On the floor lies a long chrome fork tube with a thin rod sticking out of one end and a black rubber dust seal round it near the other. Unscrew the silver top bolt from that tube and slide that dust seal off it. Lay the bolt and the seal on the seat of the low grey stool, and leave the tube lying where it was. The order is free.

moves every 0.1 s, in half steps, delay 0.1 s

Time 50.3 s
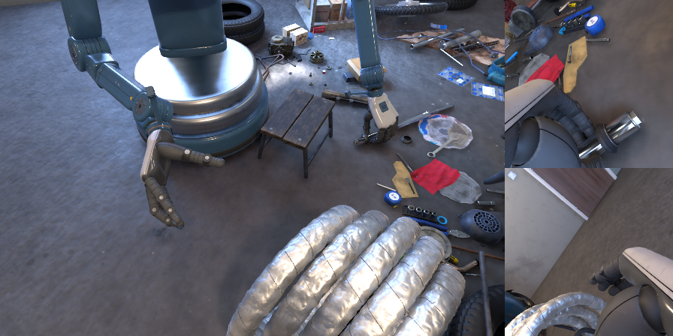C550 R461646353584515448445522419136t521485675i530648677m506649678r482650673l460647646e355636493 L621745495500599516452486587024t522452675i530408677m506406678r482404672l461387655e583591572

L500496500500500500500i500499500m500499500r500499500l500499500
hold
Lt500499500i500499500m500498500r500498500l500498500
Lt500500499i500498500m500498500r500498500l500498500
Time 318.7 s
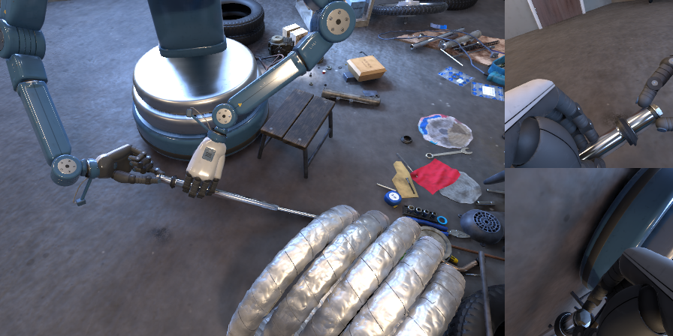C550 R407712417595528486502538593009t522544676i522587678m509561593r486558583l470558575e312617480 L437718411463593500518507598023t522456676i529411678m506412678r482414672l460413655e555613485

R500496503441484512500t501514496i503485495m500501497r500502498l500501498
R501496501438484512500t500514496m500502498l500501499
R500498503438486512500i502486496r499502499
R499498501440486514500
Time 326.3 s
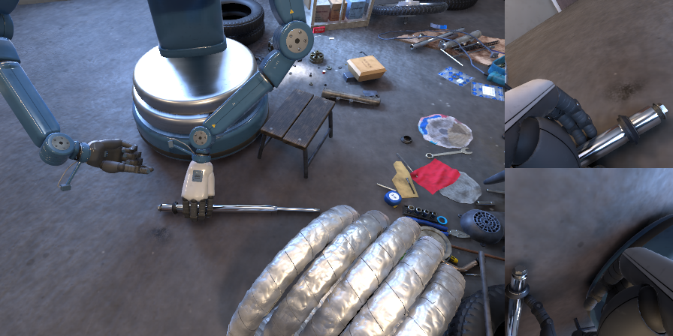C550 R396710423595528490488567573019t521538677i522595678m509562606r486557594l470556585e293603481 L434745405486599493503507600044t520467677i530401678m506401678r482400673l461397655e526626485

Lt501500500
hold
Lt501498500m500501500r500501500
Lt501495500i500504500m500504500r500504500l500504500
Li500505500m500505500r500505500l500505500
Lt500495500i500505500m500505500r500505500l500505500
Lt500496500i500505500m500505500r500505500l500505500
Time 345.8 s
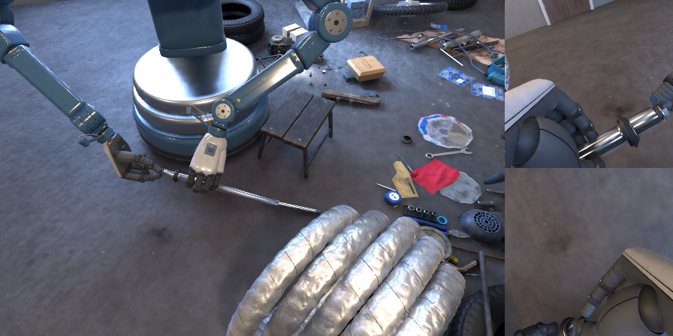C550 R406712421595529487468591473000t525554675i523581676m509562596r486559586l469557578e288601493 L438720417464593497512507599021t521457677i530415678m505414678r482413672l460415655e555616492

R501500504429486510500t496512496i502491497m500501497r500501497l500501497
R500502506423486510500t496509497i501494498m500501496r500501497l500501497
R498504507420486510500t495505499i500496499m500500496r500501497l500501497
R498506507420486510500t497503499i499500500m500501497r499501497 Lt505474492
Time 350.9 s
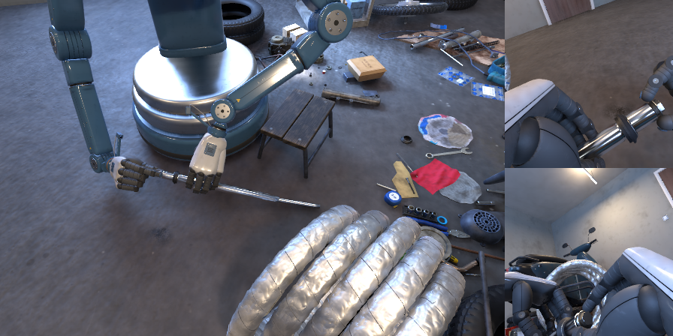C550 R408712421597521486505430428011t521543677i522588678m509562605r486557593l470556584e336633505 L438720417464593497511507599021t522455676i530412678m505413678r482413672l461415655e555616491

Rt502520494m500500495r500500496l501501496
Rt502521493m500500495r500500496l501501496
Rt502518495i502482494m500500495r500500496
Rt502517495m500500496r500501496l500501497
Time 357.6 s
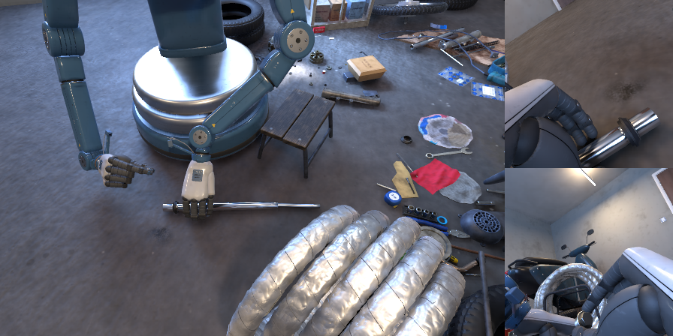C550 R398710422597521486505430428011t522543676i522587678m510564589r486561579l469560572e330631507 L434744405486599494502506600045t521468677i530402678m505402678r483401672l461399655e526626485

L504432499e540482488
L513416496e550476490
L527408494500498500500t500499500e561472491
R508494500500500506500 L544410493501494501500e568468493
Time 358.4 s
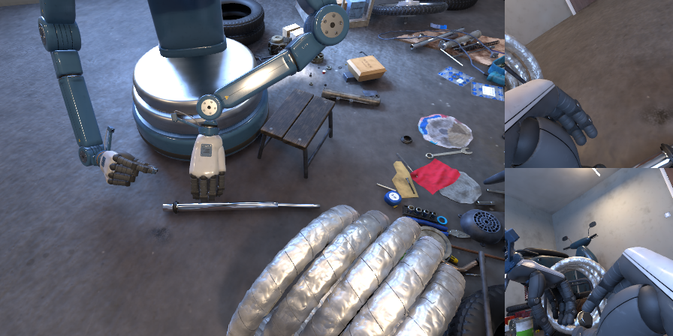C550 R403708422594530487511433427011t522543676i522587678m510564589r486561579l469560572e325629513 L448711403487599492497507600042t521465677i530402678m505402678r483401672l461399655e550615483

R561468499505504533500 L570416488500492500500e569454502
R568464501506504537500 L570416488501492499500
R569464500505506539500 L570414488501492499500
R569464500505506539500 L570416488501494499500
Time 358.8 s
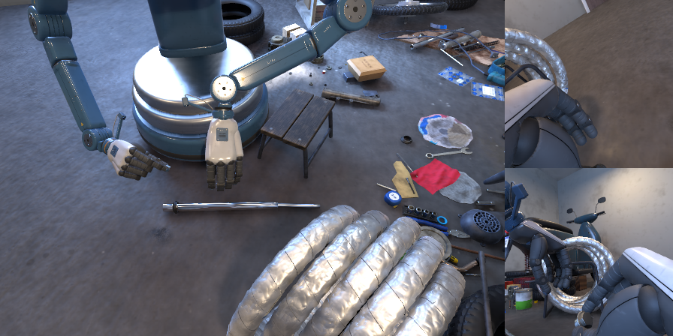C550 R416703421584553488526441424011t522543676i522587678m510564589r486561579l469560572e315624522 L463693401487599491490507599042t521465677i530402678m505402678r483401672l461399655e565606485

R571464498504506537500 L570416488501494499500e561446505
R571464498504506537500 L570414488501492499500e559442503
R572464500504504537500 L570414491501492501500e555444507
R572464497504504537500 L569414490501492501500e555444510
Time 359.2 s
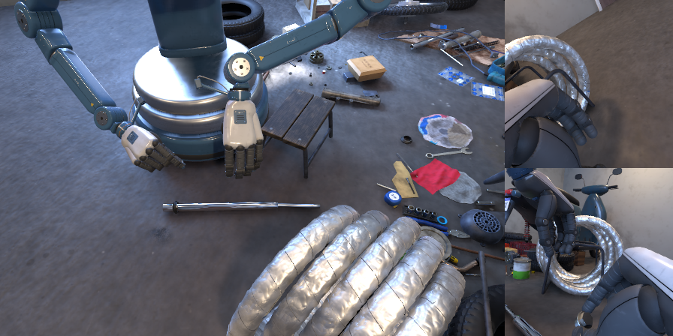C550 R430699421566574487537453420011t522543676i522587678m510564589r486561579l469560572e308620521 L477675400488599491485507599042t521465677i530402678m505402678r483401672l461399655e577596487

R571466498505504539500e482486387 L570414488501492499500e550442511
R569466500506504537500 L570414488501492499500e548442511
R571468501506502537500t500510497 L570414488501492499500e547440514
R571472501506502537500 L569414490500492500500e544440517
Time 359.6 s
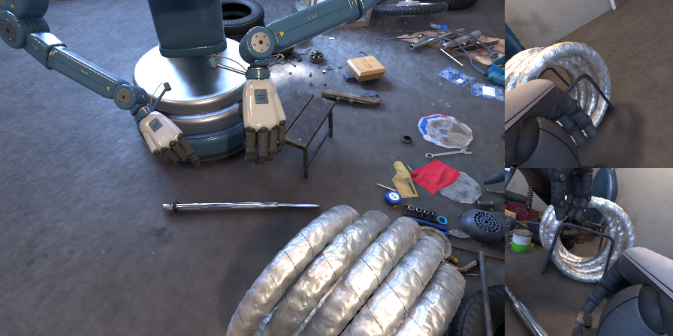C550 R444693420544589489545467417011t522543676i522587678m510564589r486561579l469560572e306617500 L492658398488599490479507597042t521465677i530402678m505402678r483401672l461399655e588584490

R574472501506500537500 L567414491500492500500e543440518
R573474507507498534500t500512497i502487496 L560426492501494499500
R576474513505498530500t500514497i502486496 L549438491501494499500
R577478523504496526500 L536452495
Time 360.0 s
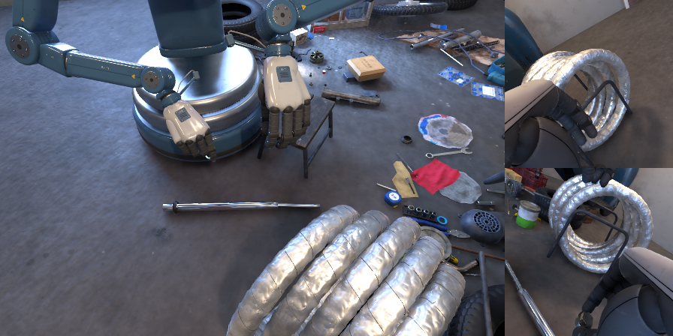C550 R458689422520598492551483416011t521543676i522587678m510564589r486561579l469560572e320622483 L505642396489599490474507596042t521465677i530402678m505402678r483401672l461399655e597572494

R579482531503492521500t501515496i502485495 L526464496500496500500
R577486538502490517500t501513497i502486496e589522474 L513480499
R577490550502490514500t501512497i502487496e583518482
R578492557502488509500t501511497i502488497e576516492
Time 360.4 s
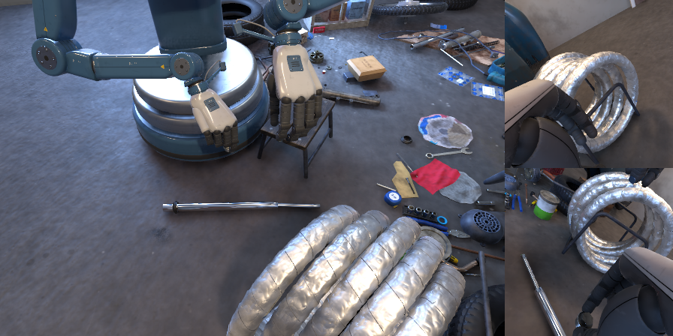C550 R473686429506600495557493418011t520543676i522587678m510564589r486561579l469560572e339628477 L510636395489599490471507596042t521465677i530402678m505402678r483401672l461399655e600567497

R578496567501484504500i502489497e568516501
R578498570500482500500e562514506
R579496574500482500500t501510498e559512509
R577498574500482500500i501489497e558506493
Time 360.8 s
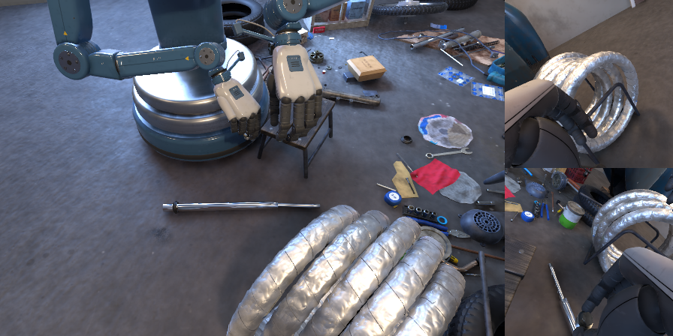C550 R490686443503600496566495425011t521543676i522587679m510564589r486561579l469560572e354632476 L510636395489599490472507596042t521465677i530402678m505402678r483401672l461399655e600567497

R578498575500482497500e559496466 L500498500
R579498574500482497500i501490497e563482436
R577498574501482499500t502509497i502491497e569476433
R566504565501484499500t502508498e567474440
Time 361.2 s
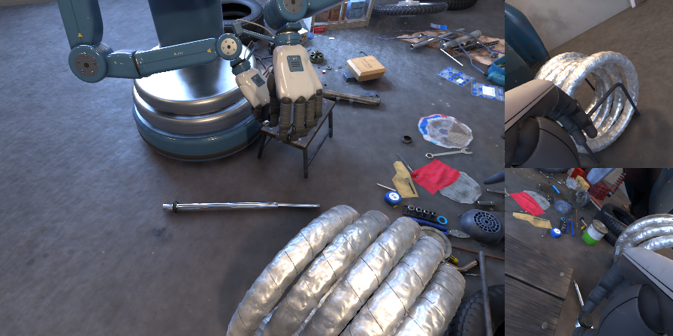C550 R507686459503600495575494435011t521543677i522587678m510564589r486561579l469560572e368631471 L510636395489599490472507596042t521465677i530402678m505402678r483401672l461399655e600567496

R554512554503488497500i501492498e558474445
R532522530503492497500t501512497i501488497r499501501l501499501e537482464
R513528512t501518495i502483495e519486473
R501526504e507486475
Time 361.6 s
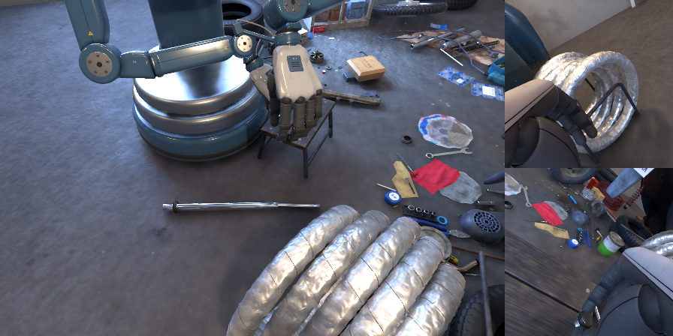C550 R516690468503600496580495441011t522543676i522587678m510564589r486561580l469559572e380627461 L510637395489599490472507596042t521465677i530402678m505402678r483401672l461399655e600567496

R499518501r500500499e504488478
R499508499t501515496i502484495
hold
Rt501514496i502485495
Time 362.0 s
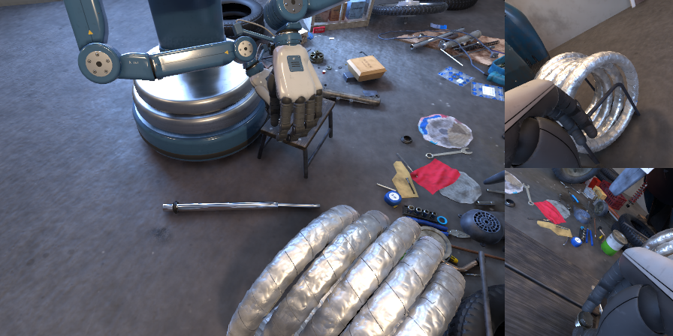C550 R516693468504600496580495441010t521544676i522587678m510564589r486561580l469559572e381625457 L510636395489599490472507596042t521465677i530402678m505402678r483401672l461399655e600567496

Ri502485496l500501500
hold
hold
L497498500
Rt501513497i502486496 L496500501
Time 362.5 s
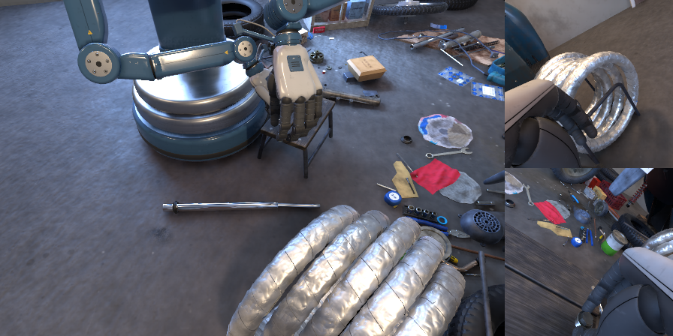C550 R516693468504600497580495441010t522544676i522587679m510564589r486561579l469560572e381625457 L510636395489599490472507596042t521465677i530402678m505402678r483401672l461399655e600567496

Rt501512497i502487496
Rt501511497
Rt501510498i502488497
hold
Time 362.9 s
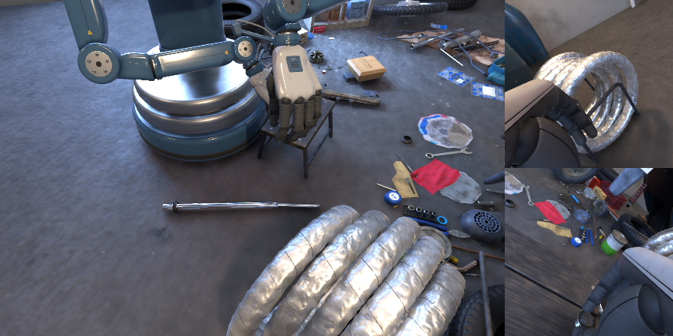C550 R516693468504600497580495441011t522544676i522587678m510564589r486561579l469560572e381625457 L510637395489599490472507596042t521465677i530402678m505402678r483401672l461399655e600567496

R499502501
R500506503i502489497
R501510504t500509498i501491497
R503510503t500507498i501492498e511492488
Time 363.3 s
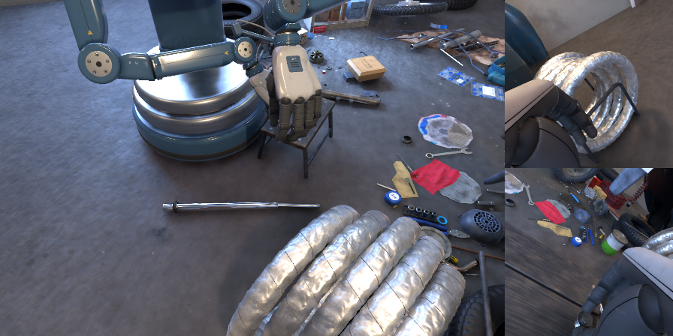C550 R516694468504600497580495440011t522543677i522587679m510564589r486561579l469560572e381625457 L510637395489599490472507596042t521465677i530402678m505402678r483401672l461399655e600567496

R501510504i500493498l501499500e512490484
R503508503i501493498r500500501l501499501e509494492
R501506504t501508498i501492498e506498497
R501504501t501509498i502490497r500501500e508494491
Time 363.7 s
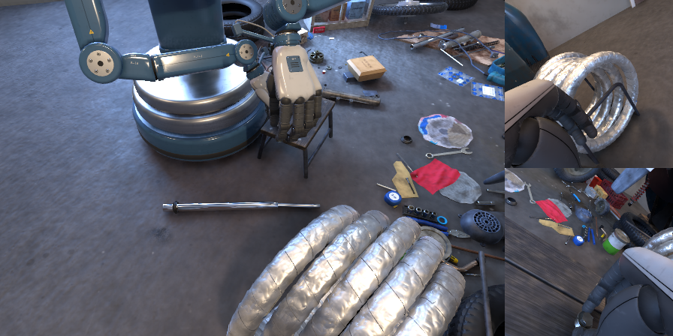C550 R517697469504600497580495441011t521543676i522588679m510564589r486561580l469559572e383624456 L510637395489599490472507596042t521465677i530402678m505402678r483401672l461399655e600567496

R500504500t501511497i502489497e508492488
R499504501l500501499
Rt501512497i501488497
Rt501512497
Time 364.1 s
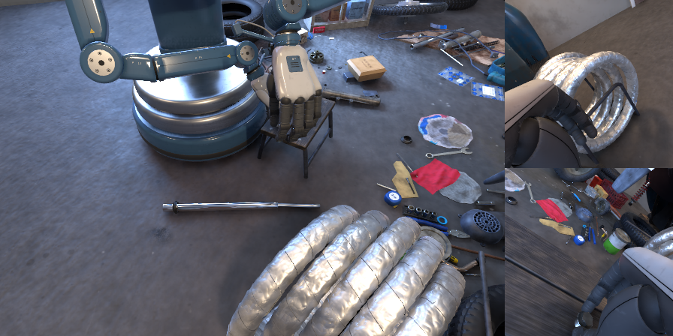C550 R517698469504600497580495441011t521543676i522587678m510564589r486561580l469559573e384623454 L510637395489599490472507596042t521465677i530402678m505402678r483401672l461399655e600567496

hold
R500498500
Rt501510498i502489497
Rt501509498i502490497
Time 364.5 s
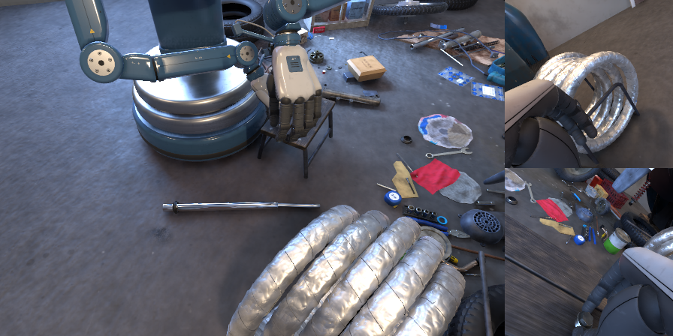C550 R517698470504600497580495441011t521543676i522587679m510564589r486562580l468560572e384623454 L510637395489599490472507596042t521465677i530402678m505402678r483401672l461399655e600567496

R500500500
R500502500t501508498i501491497
R500504500
Rt501510498
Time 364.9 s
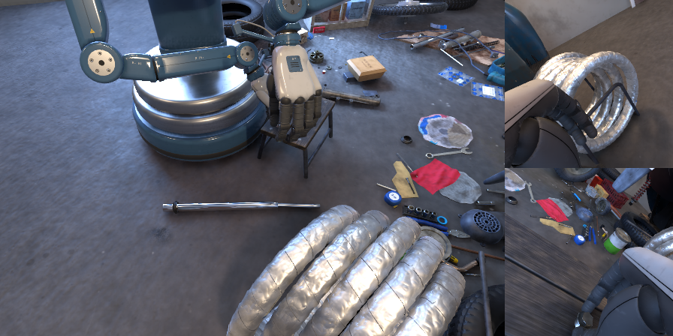C550 R517699469504600497580495441011t521543676i522587678m510564589r486562580l468560572e384623454 L510637395489599490472507596042t521465677i530402678m505402678r483401672l461399655e600567496

R497504500t502512497i502488497
Rt502515496i502486496
hold
hold
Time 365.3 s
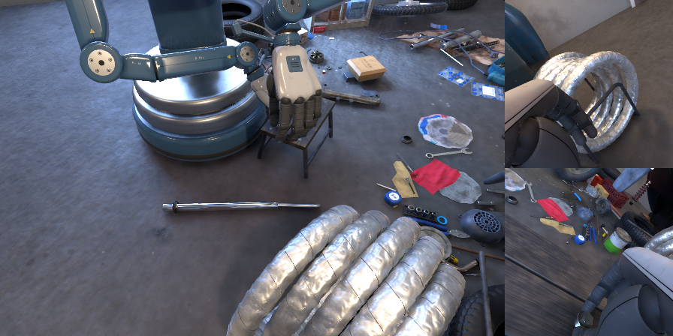C550 R517699470504600497580495441011t521543676i522587678m510564589r486562580l468560572e384623454 L510637395489599490472507596042t521465677i530402678m505402678r483401672l461399655e600567496

R500500500t501507498i501493498
R500498500t500499500i501500500
Ri500501500
Rt500499500
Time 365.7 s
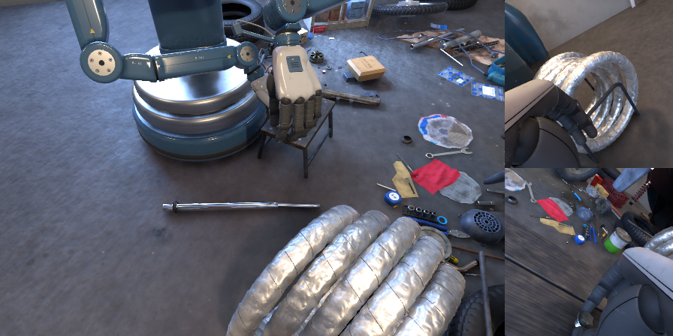C550 R517699469504600497580495441012t521542676i522588679m510564589r486562580l468560572e384623454 L510637395489599490472507596042t521465677i530402678m505402678r483401672l461399655e600567496

Rt500499500i499500500
Rt500498500i500501500
Rt500494500i500505499m500500501r500500501l500500501
R497496500t500489500i500511499m500501505r500500504l500500504
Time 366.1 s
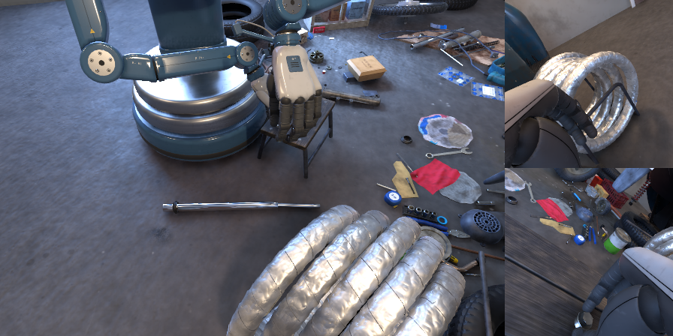C550 R517699469504600497580495441014t521541676i522590679m510564589r486562580l468560572e384623454 L510637395489599490472507596042t521465677i530402678m505402678r483401672l461399655e600567496

R497482500t500485500i499512499m499500507r500497508l501497507
R500466500t500487500i499511500m499498511r500494507l502496508
R500446500i500508500m499498510r500497507l501497506e504490480
R497436497t500498500m500498506r500499506l500500502e501486477
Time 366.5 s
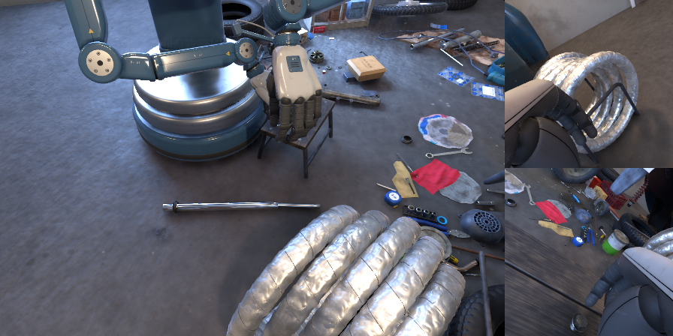C550 R517694469505600497580494440036t521526676i521604678m509562599r486557588l469556580e383623454 L510637395489599490472507596042t521465677i530402678m505402678r483401672l461399655e600567496

R485438486506506497500m500500503l500500503e484488479
R473448476510514493500t500502500m500500502r500500503
R457470458515522489500
R446490449519526488500l501500501
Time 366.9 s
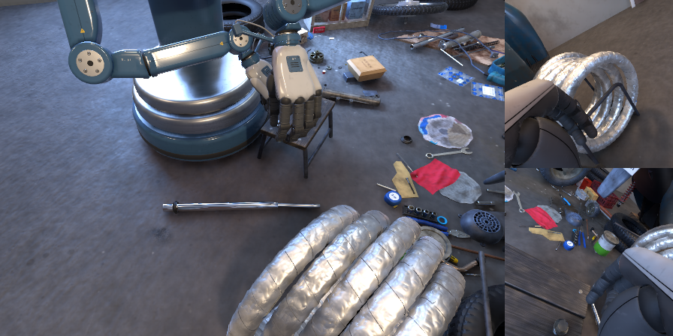C550 R513682466508600501576494435038t521525676i522607678m509562604r486557593l469556584e379621450 L510637395489599490472507596042t521465677i530402678m505402678r483401672l461399655e600567496

R439502444522528486500m500500501e415502507
R441502443521530484500e414500509
R441504443518530484500e417500515
R441504446519530486500e420498518
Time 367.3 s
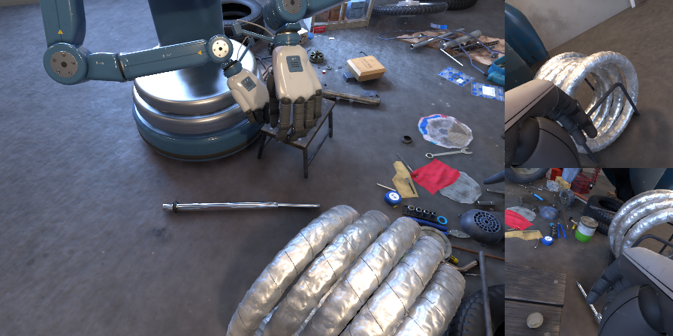C550 R502682455520597513560498420037t521526676i522607678m509562605r486557594l470556584e362621451 L510637395489599490472507596042t521465677i530402678m505402678r483401672l461399655e600567496

R439504444519530486500e424496520
R439502444521530484500e425496521
R441502446519530483500e429494523
R441502446518530484500
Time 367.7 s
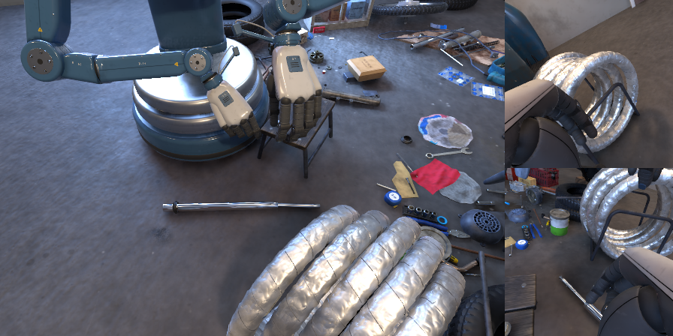C550 R490683443535591522541506409037t521526676i522607678m509562605r486557594l470556584e345621455 L510637395489599490472507596042t521465677i530402678m505402678r483401672l461399655e600567496

R439504447519528486500
R439506447519528486500
R439504447518530484500e443488524 L494508503500502500500
R441504448518530484500 L488522505
